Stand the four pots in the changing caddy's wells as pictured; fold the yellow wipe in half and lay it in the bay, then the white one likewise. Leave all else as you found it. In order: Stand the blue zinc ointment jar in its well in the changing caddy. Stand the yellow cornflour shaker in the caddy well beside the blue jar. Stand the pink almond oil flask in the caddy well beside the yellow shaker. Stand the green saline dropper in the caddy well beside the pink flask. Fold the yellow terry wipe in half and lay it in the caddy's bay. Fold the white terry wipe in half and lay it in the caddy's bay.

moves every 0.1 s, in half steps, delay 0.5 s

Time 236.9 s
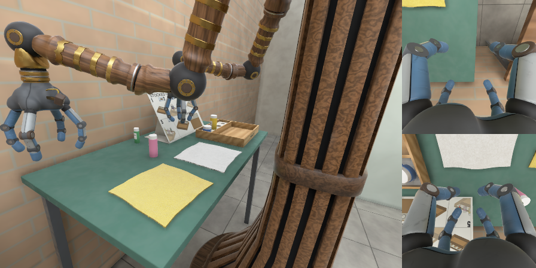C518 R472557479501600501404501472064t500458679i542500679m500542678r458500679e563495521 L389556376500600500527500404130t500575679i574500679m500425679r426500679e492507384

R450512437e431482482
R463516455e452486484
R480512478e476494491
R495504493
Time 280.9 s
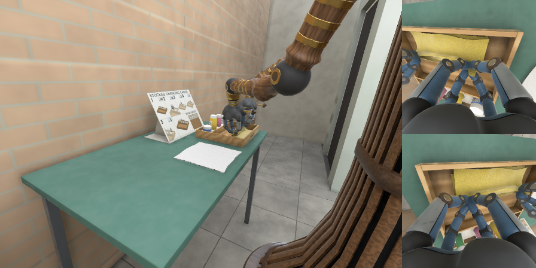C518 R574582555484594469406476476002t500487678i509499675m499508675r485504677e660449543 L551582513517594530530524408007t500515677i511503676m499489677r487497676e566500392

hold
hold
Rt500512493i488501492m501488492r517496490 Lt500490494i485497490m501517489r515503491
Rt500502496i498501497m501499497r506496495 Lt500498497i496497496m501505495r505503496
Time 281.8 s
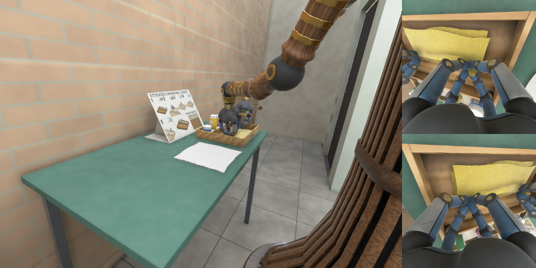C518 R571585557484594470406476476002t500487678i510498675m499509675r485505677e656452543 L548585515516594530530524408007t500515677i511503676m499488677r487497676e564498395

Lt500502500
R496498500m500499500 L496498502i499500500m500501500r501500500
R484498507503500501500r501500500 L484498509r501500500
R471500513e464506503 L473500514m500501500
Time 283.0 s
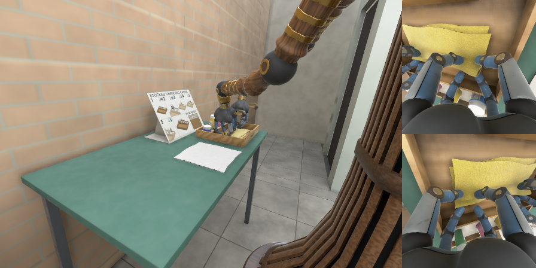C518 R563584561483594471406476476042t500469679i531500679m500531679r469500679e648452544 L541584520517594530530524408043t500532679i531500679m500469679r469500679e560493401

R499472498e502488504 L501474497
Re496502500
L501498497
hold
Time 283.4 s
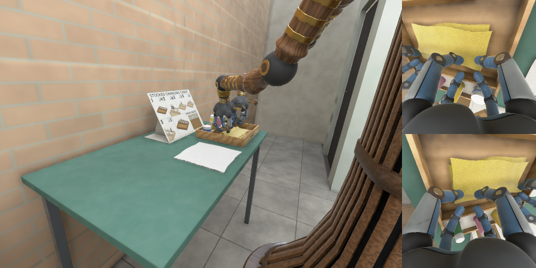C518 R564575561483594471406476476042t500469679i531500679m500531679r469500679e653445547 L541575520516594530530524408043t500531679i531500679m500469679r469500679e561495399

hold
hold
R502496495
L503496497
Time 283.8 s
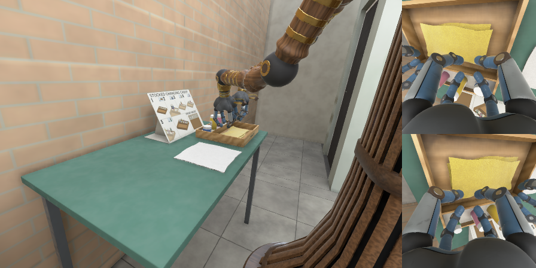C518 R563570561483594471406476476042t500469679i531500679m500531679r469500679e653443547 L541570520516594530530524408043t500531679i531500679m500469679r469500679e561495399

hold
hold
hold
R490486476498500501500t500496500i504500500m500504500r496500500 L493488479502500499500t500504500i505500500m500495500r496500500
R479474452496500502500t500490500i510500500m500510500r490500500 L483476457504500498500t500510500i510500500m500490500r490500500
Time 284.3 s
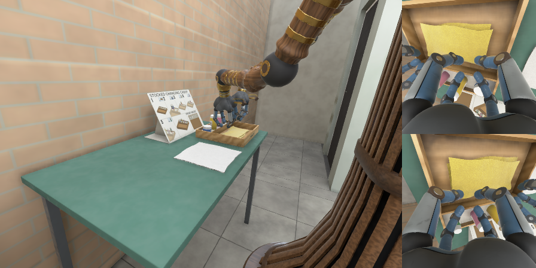C518 R564570561483594471406476476042t500469679i531500679m500531679r469500679e654443547 L541570520516594530530524408043t500531679i531500679m500469679r469500679e561495399

R469476424495500502500t500485500i515500500m500515500r485500500e491494504 L472480431505500498500t500515500i515500500m500485500r485500500
R459484402495500502500t500483500i518500500m500518500r482500500e484498503 L464486413505500498500t500517500i518500500m500482500r482500500
R452492392495500502500t500482500i519500500m500519500r481500500e478510499 L460494404507500495500t500518500i519500500m500481500r481500500
R452496392493500503500t500482500i519500500m500519500r481500500e472518497 L458498405507502495500t500518500i519500500m500481500r481500500
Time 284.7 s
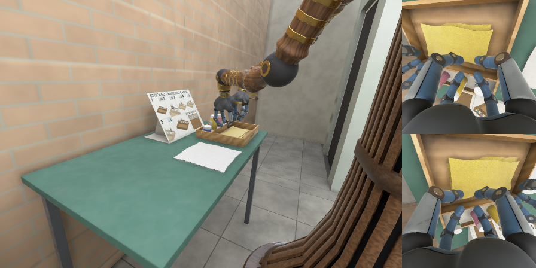C518 R563569559483594470406475476043t500468679i531500679m500531679r469500679e654442547 L540569518516594530530524408044t500532679i531500679m500468679r468500679e561496397

R452498392491500504500t500482500i519500500m500519500r481500500e470518496 L458502405505502496500t500518500i519500500m500481500r481500500
R454498391493500503500t500483500i519500500m500519500r481500500e467520495 L460502404505500496500t500518500i519500500m500481500r481500500
R454498391493500503500t500488500m500514500e464522494 L459500402505500498500t500512500
R453498389493500505500e462524493 L459500402507500497500
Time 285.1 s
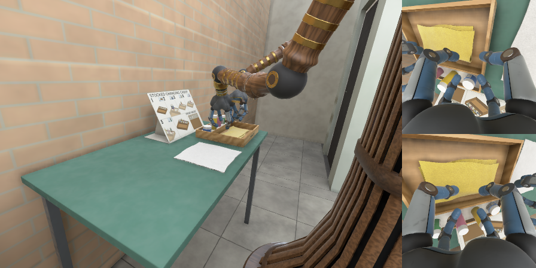C518 R554566540481593467407473477081t500449679i550500679m500550679r450500679e652441548 L533566501518592535531528409082t500551679i550500679m500450679r450500679e562505381

R453498389493500505500e459526492 L457500403507500495500
R452498390493500505500e456528489 L460502404505500496500
R452500390493500505500e452530486 L460502404505500496500
R452502392493502503500e448534481 L460504404505502496500
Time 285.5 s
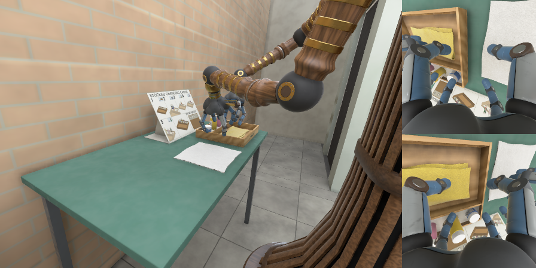C518 R542566513479590461407469479126t500427679i572500679m500573679r427500679e645444547 L523566478521590539531532411127t500574679i573500679m500427679r427500679e565510365

R455510393493502503500e448540477 L462512408505502496500
R459518402495500504500 L465522415505500498500
R471528430497500503500 L475532439504500498500
R485532461 L487534466
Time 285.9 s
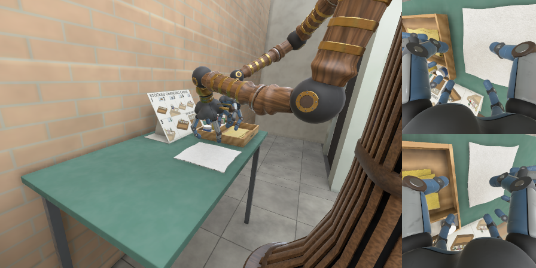C518 R532566492476587458408466480129t500426679i574500679m500574679r426500679e635450545 L515566460523587543532535412129t500575679i574500679m500426679r426500679e569513352

R495522485499500503500 L496522486
hold
L501498497500498500500
hold
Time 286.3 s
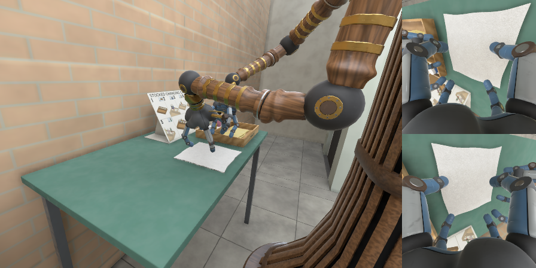C518 R523570471475585454409463482129t500426679i574500679m500575679r426500679e625458540 L508571443526585547532538413129t500575679i574500679m500426679r426500679e572514345

R500500496 L500502496
R500516496500498500500 L501514497
R503532497 L505528496500498500500
R505538498502496499500 L507534495500496500500
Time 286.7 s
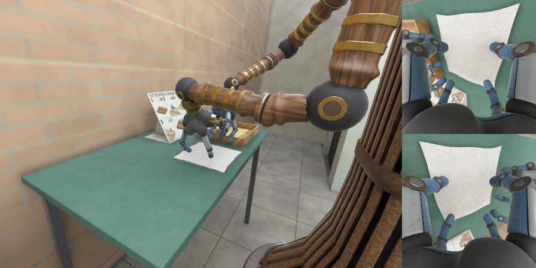C518 R523573470474585454409462483129t500426679i574500679m500575679r426500679e624461538 L507574441526585547532538413129t500575679i574500679m500426679r426500679e572514344

R505534498e484514488 L507534495
R503528497e487512490 L503528497500498500500
R503522497 L503520497
R503510497 L501510497
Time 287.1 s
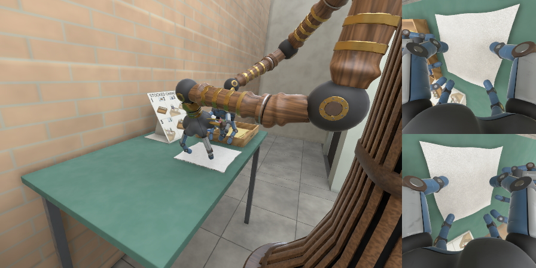C518 R523578469475585453409462481129t500426679i574500679m500575679r426500679e623463537 L508578441525585547534538414129t500575679i574500679m500425679r426500679e572514344

hold
Rt500499500
hold
R500500500t500502500i497500500m500497500r502499500 Lt500497500i497500500m500502500r502501500
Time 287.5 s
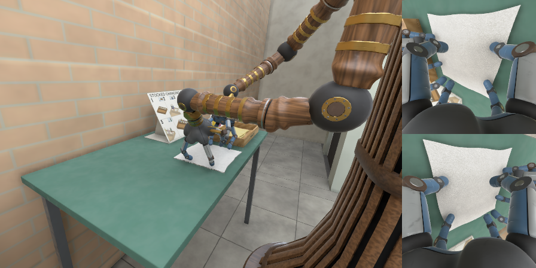C518 R524584469475585453409463480129t500426679i574500679m500575679r426500679e622466534 L508584440525585547535537414129t500575679i574500679m500425679r426500679e573515343

R503504501502500499500t500508500i492500500m500492500r508499500 L500504496498500501500t500492500i492500500m500508500r508501500
R503506503504500498500t500512500i488500500m500488500r512499500 L499508494496500502500t500488500i488500500m500512500r512501500
R504508505505500498500t500512500i488500500m500488500r512499500 L499508492496500502500t500488500i488500500m500512500r512501500
R504508505507500497500t500512500i488500500m500488500r512499500 L497508493495500504500t500488500i488500500m500512500r512501500
R504506505507500497500t500512500i488500500m500488500r512499500 L496508491493500505500t500488500i488500500m500512500r512501500
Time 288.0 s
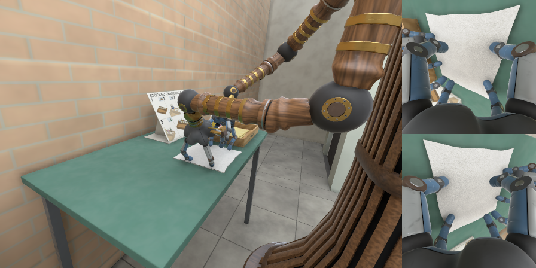C518 R524584470476585454409463480127t500427679i573500679m500573679r427501679e622466534 L508584440524585546535537414128t500573679i573500679m500426679r427499679e573515343

R504508505507500497500t500512500i488500500m500488500r512498500 L498508490493500503500t500488500i488500500m500513500r512502500
R504508505507500497500t500513500i488500500m500487500r512498500 L496508491495500502500t500488500i488500500m500513500r512502500
R502506505507498497500t500513500i488500500m500487500r512498500 L496508491495500502500t500488500i488500500m500513500r512502500
R502506505505500498500t500513500i488500500m500487500r512498500 L497508488493500505500t500488500i488500500m500513500r512502500
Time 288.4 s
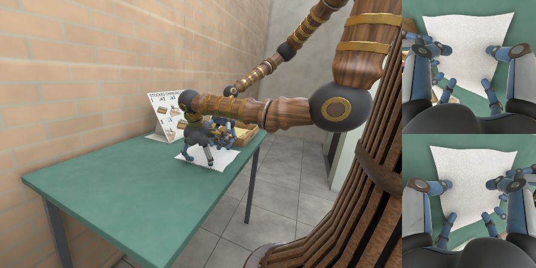C518 R525586471477587457409466479102t500440679i561500679m500561679r438502679e620465535 L508585439523587543534535413103t500561679i561500679m500438679r438498679e573515343

R505508507507500497500t500513500i488500500m500487500r513498500 L497508488493502505500t500488500i487500500m500513500r512502500
R507506506507500497500t500513500i488500500m500487500r513498500 L498508490493502503500t500488500i487500500m500513500r512502500
R505506507507500497500t500513500i487500500m500487500r513497500 L498508490493500503500t500488500i487500500m500513500r512502500
R505506507507500497500t500513500i487500500m500487500r513498500 L497508488495500504500t500488500i487500499m500514499r512502500
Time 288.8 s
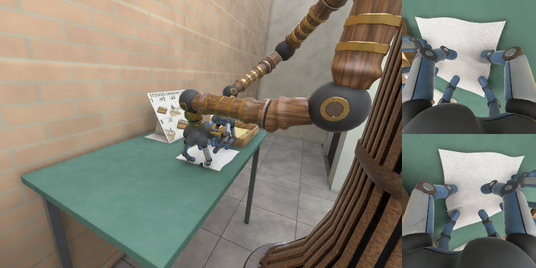C518 R525587473480590462408470476068t500457679i545500679m500545679r454502679e617464535 L506587437520590538534530411069t500544679i545500679m500455679r454498679e573515344

R505506507507500497500t500513499i487500499m500486499r513498499 L497508488495500504500t500488500i487500499m500514499r512503500
R504504505505500498500t500506499i487500499m500491499r513498499e487494499 L498506490495500502500t500489500i488500499m500509499r512503500
R503504503t500505499i494500499m500493499r506497499 L499504494496500502500t500495500i495500500m500506500r511503500
R503502501502500499500t500503500i495500500m500495500r506497500 L500504496t500495499i495500500m500504499r507504499
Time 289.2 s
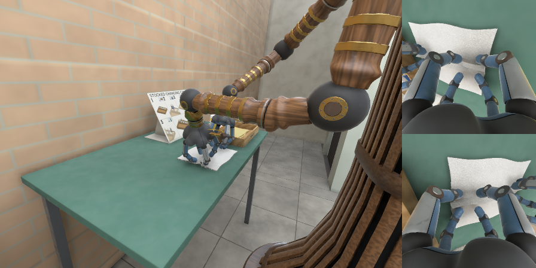C518 R526589475483593467407474475037t500473679i531500679m500530680r469502679e616464535 L505589435518593533532527409040t500530679i531500679m500470680r468497679e572515345

Rt500504498i495500497m500493497r506497497 Lt500494497i494500497m500507497r509504496
Rt500512494i484500491m500482490r518497491 Lt500486493i483500491m500518490r519504489
Rt500518489i476500485m499474483r526497484 Lt500481489i476500484m500525484r527505483
Rt500515492i483500491m500481489r522496488 Lt500486492i481500488m500519488r521503487
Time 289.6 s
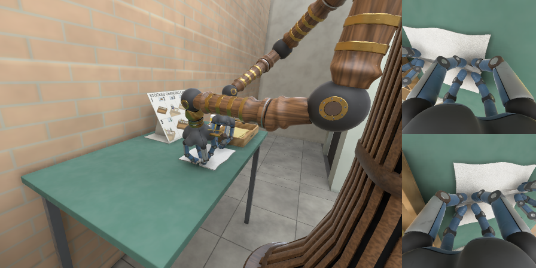C518 R527590476484594469406476474019t500481679i519500679m500520679r479503679e614462535 L505589434516594531532525408020t500520680i519500679m500480679r476496680e573514345

R501496497t500511494i491501495m500487492r516494491 L501498497t500490494i484500490m500513492r518504489
R501484497t500510495i494501497m501489494r513494493 L501484497t500491495i486501492m500512493r517504491
R501470497t500509495i496502497m500491494r512494493 L501468497m500511493r516504491
R500458496t500507496i497502499m500493496r510494495 L501460497i487501492
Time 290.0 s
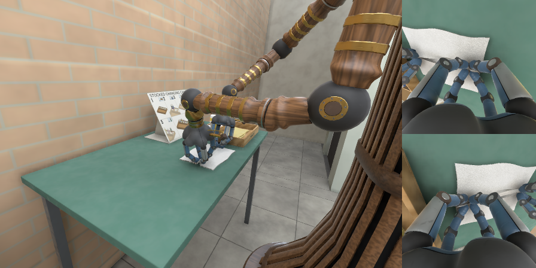C518 R527590476484594470406476474005t500486677i507499673m499511675r486506676e614462535 L505590434516594531532525408004t500513677i514499676m500490675r483496677e573514344

R500456496t500506497i499502500m500494497r508494496 L502458499t500492496i487501493m501510494r515504492
R501460497t500505497i500502500m500496498r506494497 L502460499i488501493r514504492
R500466496t500505498i501501501m500497499r505494498e494478511 L500466500t500493496m501509495
R498478496t500505498i502501501m500498499r504494498e490484507 L500480500i489501494r513504493
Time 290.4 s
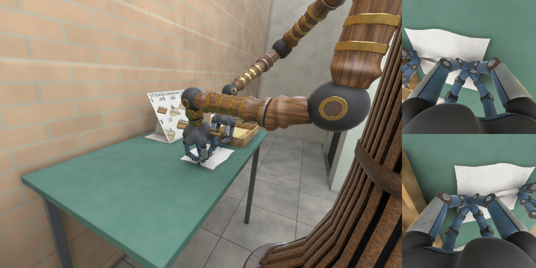C518 R527587476484594470406476474005t500486678i507498673m500511675r486506677e615461536 L505586434516594531532525408004t500513677i514499676m499489675r483496678e573514344

Rt500504498i503501502m500499500r503494499e494496501 Li490501494m501508495
Rt500504498m500499500 Lt500494497i491501495m501507496r512504494
Rt500503498i503502502m500500501r502495499
Ri504501502m500501500r501495499 Lr511504494
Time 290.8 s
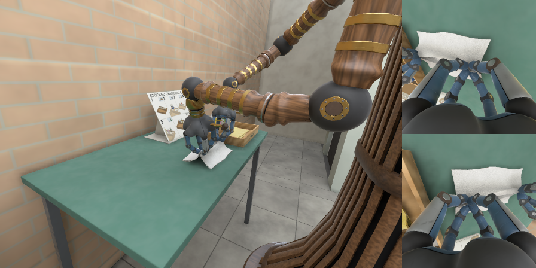C518 R527578476484594470406476474007t500484678i508499674m500511676r485506677e616456539 L505578434516594531532524408005t500514677i514499677m499489675r483496678e573514344

Rt500503499m500501500r500495500 Lm501506496
Rt500502499i503501501m500501500 Lt500494497i492500496m501506497
R502500499i501501501 Lt500495497m501505497r510504495
hold
Li493500496
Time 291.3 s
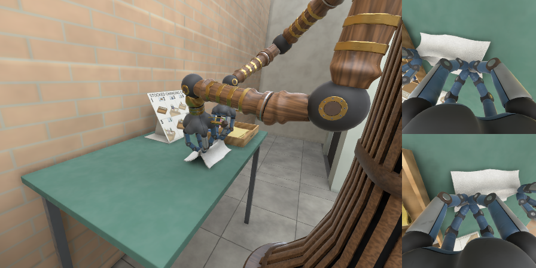C518 R527577476484594470406476474010t500483679i511499676m500513678r485505678e615455540 L505577434516594531532524408005t500514677i514500677m499489675r482496678e573514344

Lm501505498
Lt500495498
R503486497t500506497i496500497m500496498r506497497 L504486494t500491495i487500492m501510494r515504491
R508464492t500511494i489500493m500489494r513497493 L508464492t500488493i483500489m501515490r520504488
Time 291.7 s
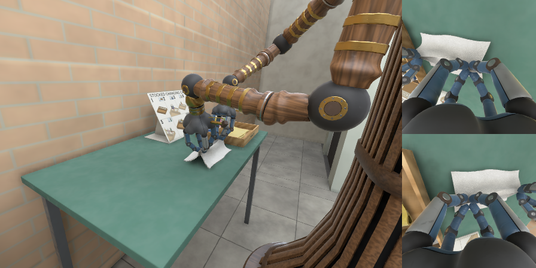C518 R527578476484594470406476474011t500483679i514500678m500513677r483503678e615456540 L505577434516594531532524408005t500514677i514500677m499489676r482496678e573514344

R516442491t500516491i482500489m500482489r520497488 L516442491t500487493i482500489r521504488
R526428491i483501490m500483489r520496488 L526428489
R543426488e531458526 L541428489t500488493
R560432487e544458525 L558434488m501515490
R578450488e560466522 L576450488499502498500
R595470487e574478515 L593470488
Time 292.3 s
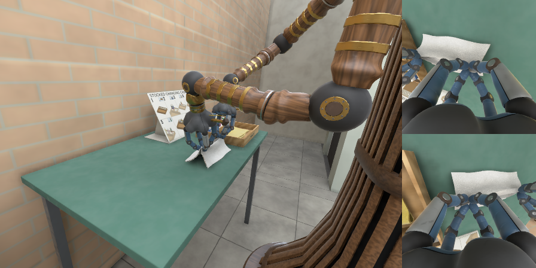C518 R528572475484594470406476474005t500485678i510499675m499510676r485504677e618452542 L506572434516594531532525408004t500513677i513499676m499490675r483496678e574515343

R605486495499502498500e585482510 L603486496499502498500
R608494507e593476507 L605496510500502500500
R602498527e588464507 L601500530
R590500550500500500500e585448509 L590502550
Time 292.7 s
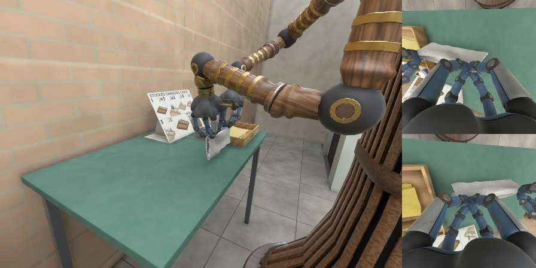C518 R539557473484594470406476475003t500486678i508498674m499509675r486505677e629444547 L516557432515594531532525408003t500513677i513499676m499490675r483496678e579515337

R577502571e569436509 L578502568
R566502585499500498500e568446501 L565502583
R556502591e589476485 L557502591
R554500592e591486478 L554500592
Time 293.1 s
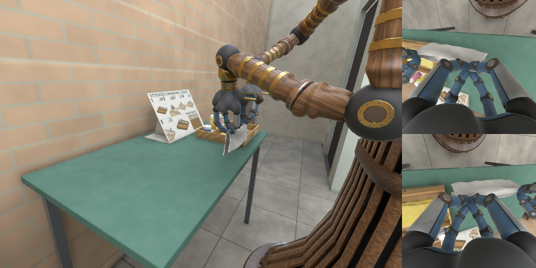C518 R562554474483594470406476476003t500486678i508498674m499509675r486505677e650438549 L539554433515594530530524408003t500513677i513499676m499490675r483496678e585514329

R556500591e562470486 L554498592502502499500
R553500590 L554498592
R551500591 L551500591
R552500593 L550500594
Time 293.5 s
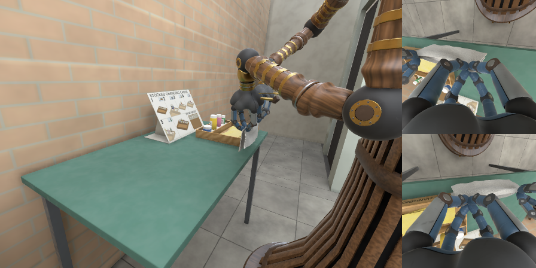C518 R579555494483594470406476476003t500486678i508498674m499509675r486505677e669429548 L556555452516594529530524408003t500513677i513499676m499490675r483496678e582515337

R553500590 L549500592
R551500587 L549500587
R544498575e524494490 L544498575
R532498554e515496494 L533498555
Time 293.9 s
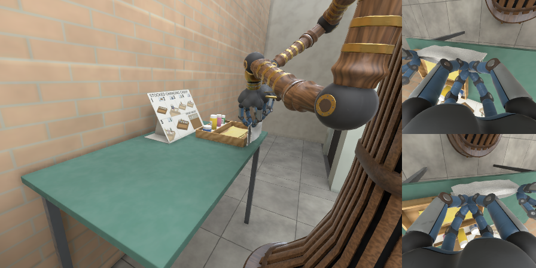C518 R591555515483594470406476476003t500486678i508498674m499509675r486505677e681421546 L568555473516594529530524407003t500513677i513499676m499490675r483496678e576514353

R520498531e507498497 L518498531
R507498510e502502499 L505498511
hold
R500498496
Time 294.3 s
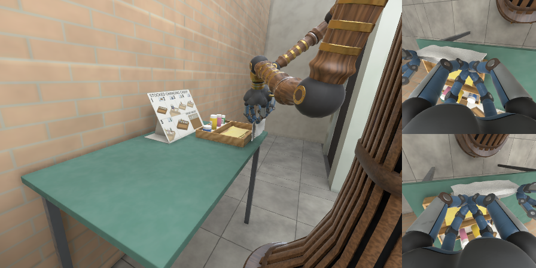C518 R601556532483594470406476476003t500486678i507498674m499509675r486505677e688418543 L578556491516594529530524407003t500513677i513499676m499490675r483496678e573510369

hold
L501498497
hold
hold
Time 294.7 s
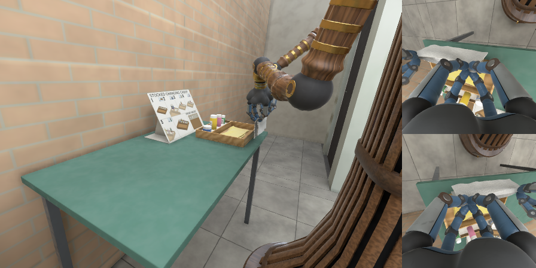C518 R604556539483594470406476476003t500486678i507498674m499509675r486505677e689418543 L581556497516594530530524408003t500513677i513499676m499490675r483496678e573509373

hold
hold
hold
L501498497
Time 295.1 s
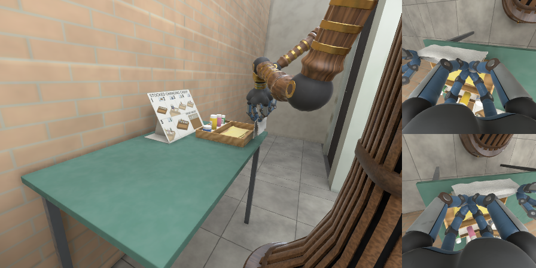C518 R604556539484594470406476476003t500486678i507498674m499509675r486505677e689418543 L581556497516594530530524408003t500513677i513499676m499490675r483496678e573509373

hold
hold
hold
hold
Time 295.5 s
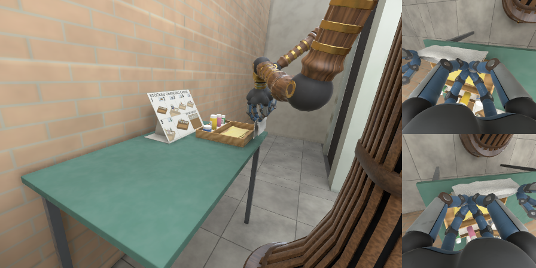C518 R604556539484594470406476476003t500486678i507498674m499509675r486505677e689418543 L581556497516594530530524408003t500513677i513499676m499490675r483496678e573509373

R484508507 L484506507
R466518517 L466516517
R454524525 L453524523
R450526526 L450528524
R452530525e449534514 L452530525
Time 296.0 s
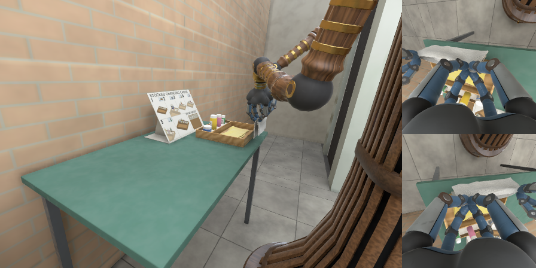C518 R604556539484594470406476476003t500486678i507498674m499509675r486505677e689418543 L581556497516594530530524408003t500513677i513499676m499490675r483496678e573509373

R457534521e451540508 L455532522
R461536520e469562494 L460536518
R466538517e475566489 L465538515
R472534515 L471534513
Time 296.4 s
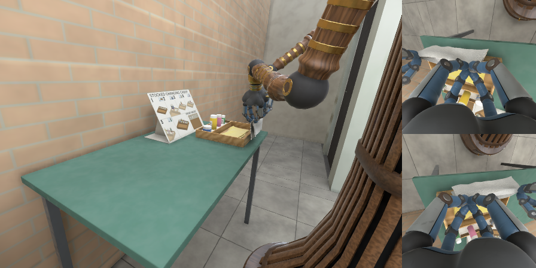C518 R595561544484594470406476476003t500486678i507498674m499509675r486505677e681425545 L572561503517594530530524408003t500513677i513499676m499490675r483496678e569507378

R473528514 L473528514
R473526512 L473526512
R473524514 L472524510
R473524514 L473522512e494484527
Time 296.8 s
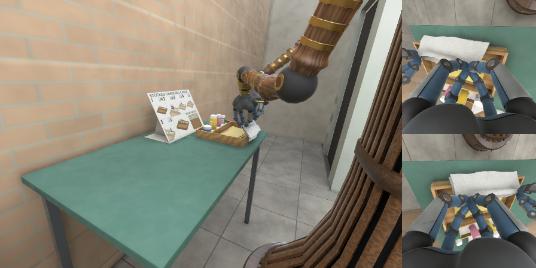C518 R586569548484594469406476476003t500486678i507498674m499509675r486505677e673436545 L564569507517594530530524407003t500513677i513499676m499490675r483496678e566505383

R475524513 L474524511
R474522511 L474522511
R478518510 L477520508
R486510504 L486510504
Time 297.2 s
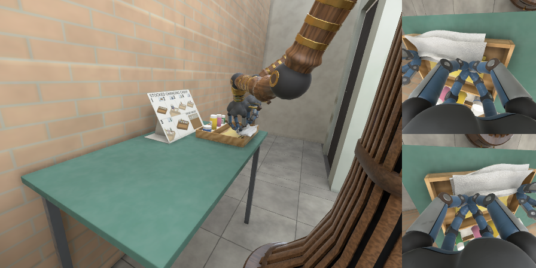C518 R579576552484594469406476476003t500486678i507498674m499509675r486505677e666443545 L556576511517594530530524408003t500513677i513499676m499490675r483496678e564502387

hold
hold
hold
hold
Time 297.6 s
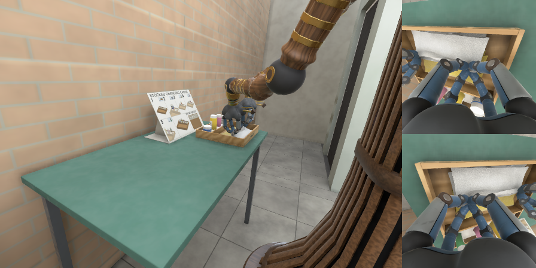C518 R574581555484594469406476476003t500486678i507498674m499509675r486505677e659449544 L551581514517594530530524408003t500513677i513499676m499490675r483496678e562499392

Rt500512493i490502493m501487492r517496490 Lt500490494i485501491m501513492r518504489
Rt500501496i502502498m501499497r505496495 Lt500500497i497501496m501501497r507504494
Rt500488500i517502503m501515502r490496500 Lt500512501i511501501m501486502r492504500
Rt500484502i522502505m501521504r484496502 Lt500517502i517501502m501480503r487504501
